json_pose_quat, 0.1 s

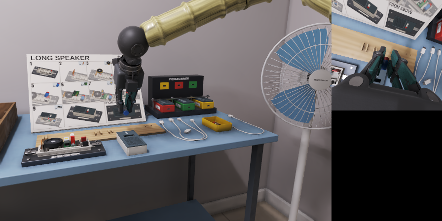R 855 13 112, 49 -12 -86, -25 -97 0, 17. Camera 115 419 302, 76 -60 -24, -62 -79 2
{"arm": {"position": [0.855, 0.013, 0.112], "rotation": [0.033, 0.958, -0.121, 0.258], "gripper": 0.017}}

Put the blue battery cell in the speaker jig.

{"arm": {"position": [0.839, 0.070, 0.111], "rotation": [0.032, 0.958, -0.121, 0.258], "gripper": 0.000}}
